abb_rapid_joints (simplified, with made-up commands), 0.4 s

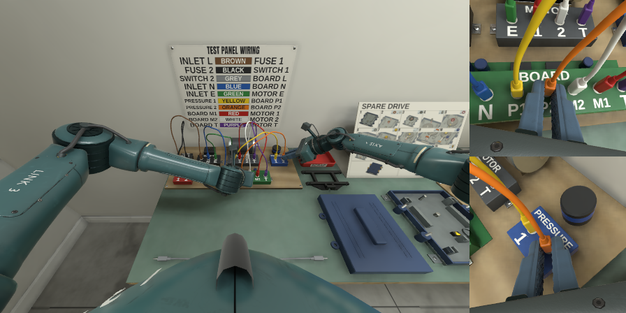R joints 77 47 -99 69 -49 39 -64, 609 -220 54, 35 62 -70, 87 -49 0, 10. L joints 83 15 -112 103 -151 65 97, 506 -23 54, 68 -18 -71, -26 -97 0, 10. Torso joints 423. Base. Head 0 43. Camera 112 0 516, 73 0 -68, 0 -100 0
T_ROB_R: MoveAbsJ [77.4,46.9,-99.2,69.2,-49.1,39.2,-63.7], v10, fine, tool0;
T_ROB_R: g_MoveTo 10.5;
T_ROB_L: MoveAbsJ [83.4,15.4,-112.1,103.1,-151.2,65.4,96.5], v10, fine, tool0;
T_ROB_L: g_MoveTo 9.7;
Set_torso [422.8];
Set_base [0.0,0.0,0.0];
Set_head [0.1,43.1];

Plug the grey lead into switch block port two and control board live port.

T_ROB_R: MoveAbsJ [77.4,47.2,-99.2,69.5,-49.1,39.3,-63.7], v10, fine, tool0;
T_ROB_R: g_MoveTo 24.7;
T_ROB_L: MoveAbsJ [83.4,15.5,-112.0,103.5,-151.2,65.7,96.6], v10, fine, tool0;
T_ROB_L: g_MoveTo 24.7;
Set_head [0.0,43.1];
